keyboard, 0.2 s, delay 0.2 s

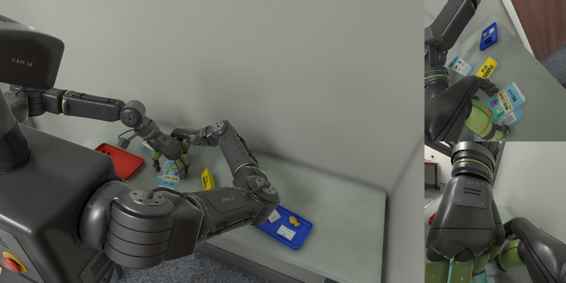R -125 753 821, -49 87 -6, -64 -31 70, 13, tips 15 33 124, 24 61 126, 6 61 125, -10 40 66, -21 39 60. L -125 758 742, 2 100 1, -95 2 30, 70, tips 15 -4 124, 24 -89 126, 7 -89 126, -10 -40 66, -22 -39 60. Base. Camera 773, 1 65 76, 100 -1 0

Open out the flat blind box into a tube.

R> z10 L> x22 index 0 3 1 middle 0 2 1
